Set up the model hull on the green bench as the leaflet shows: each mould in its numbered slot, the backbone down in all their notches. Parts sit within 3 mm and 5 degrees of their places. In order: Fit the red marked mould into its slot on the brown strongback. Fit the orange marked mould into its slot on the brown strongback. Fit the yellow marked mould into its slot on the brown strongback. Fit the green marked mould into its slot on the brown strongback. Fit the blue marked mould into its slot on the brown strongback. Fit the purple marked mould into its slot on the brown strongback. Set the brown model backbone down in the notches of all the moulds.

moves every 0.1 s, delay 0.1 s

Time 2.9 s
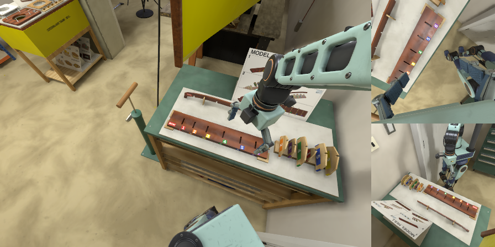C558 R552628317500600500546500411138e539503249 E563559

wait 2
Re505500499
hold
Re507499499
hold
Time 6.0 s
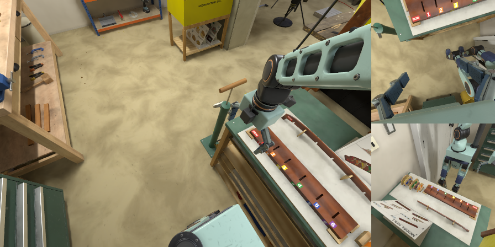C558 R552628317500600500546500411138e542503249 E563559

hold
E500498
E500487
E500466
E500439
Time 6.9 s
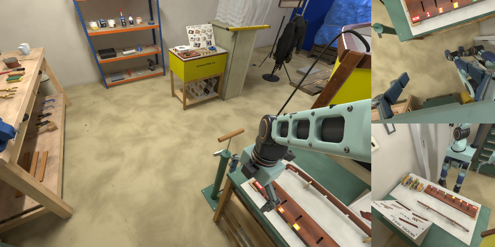C534 R552636312500600500546500411138e542511244 E562535

E374460
E341486
E332496
E353517
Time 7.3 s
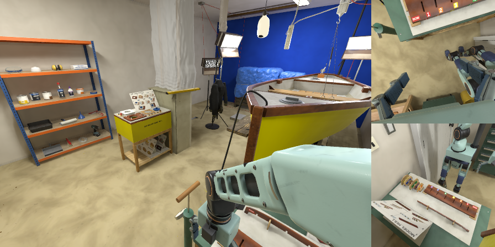C523 R504640326500600500584500445138e529515262 E533523

E408560
E455591
E485599
E495583
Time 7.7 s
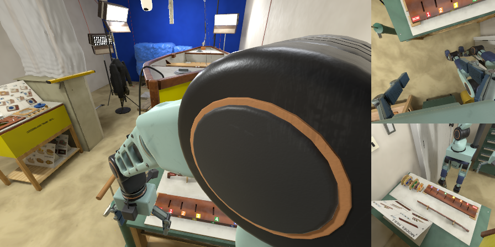C537 R465635321500600500599500483138e513510272 E509537

E498557
hold
hold
hold
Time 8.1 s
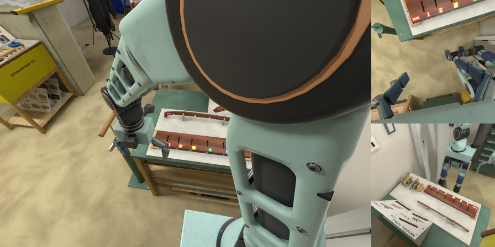C551 R464630323500600500599500484138e512505274 E509551

hold
hold
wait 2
R508501502500500500460
R517502504500500500460
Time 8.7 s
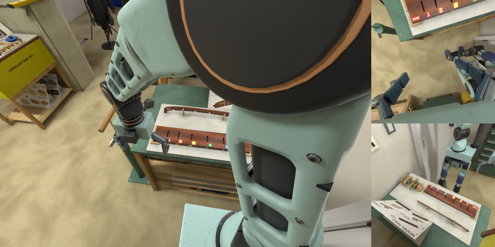C551 R465630323500600500599500484138e513505275 E509552

R530504508500500500460
R540506510500500500460
R547507512500500500460
R550507513500500500460
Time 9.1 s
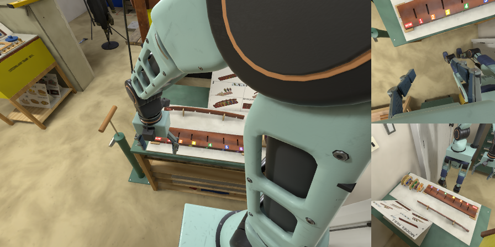C551 R482633327500600500599500484092e519503274 E509552

R549507513500500500460
R550507512500500499460
R550507513500500499460
R551507513500500499470
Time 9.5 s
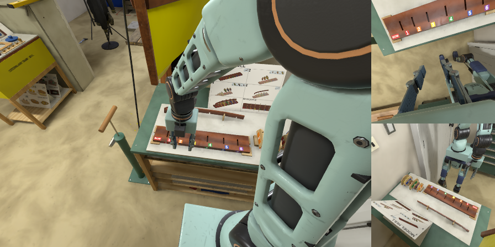C551 R501635332500600500599500485041e524502275 E509552

R551507513
R550507512
R549507512
R550507513
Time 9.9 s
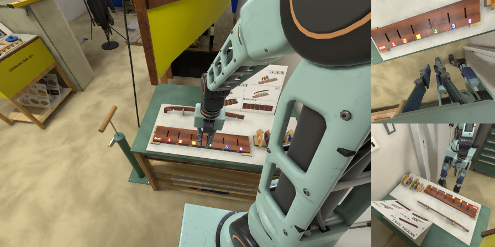C551 R525639338499600499599500485019e529503280 E509552

R550507513
R550507513
R550507513
R550507513
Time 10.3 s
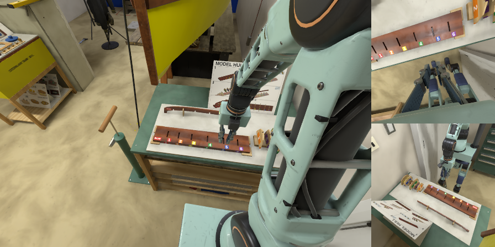C551 R547642343499600499599500485019e534505288 E509552

R550507513501500499500
R550507512
R550507512
R550507513e516513522
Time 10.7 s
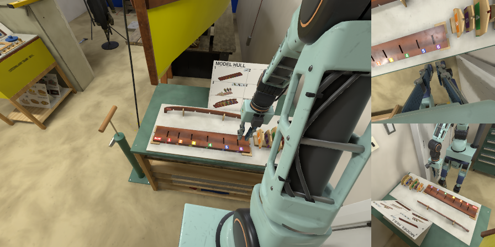C551 R569645349500600500599500485019e542510297 E509552

R549507513
R549507512
R550507512
R550507512
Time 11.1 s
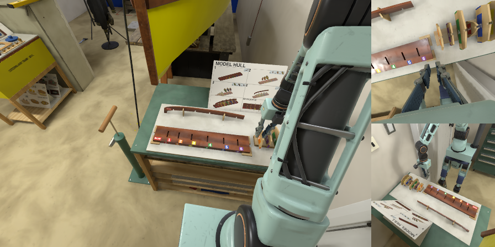C551 R591648354500600500599500485019e552516306 E509552

R550507513
R551507513
R550507513
R549508513
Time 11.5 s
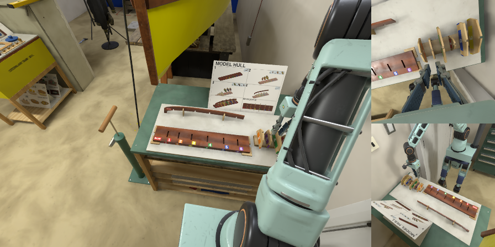C551 R613651359499600499599501485019e564526313 E509552

R546510512
R541512510
R527514507
R513515503
